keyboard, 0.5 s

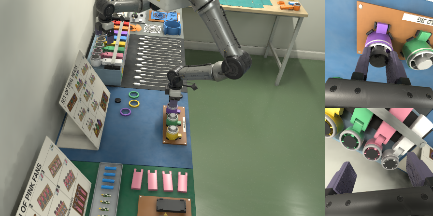R -231 935 1690, -5 100 6, 67 7 -74, 94. L 154 1108 1383, 0 100 0, -1 0 -100, 32. Base. Camera 1182, 6 64 77, 100 -9 0

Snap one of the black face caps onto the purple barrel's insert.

L> f10 x32
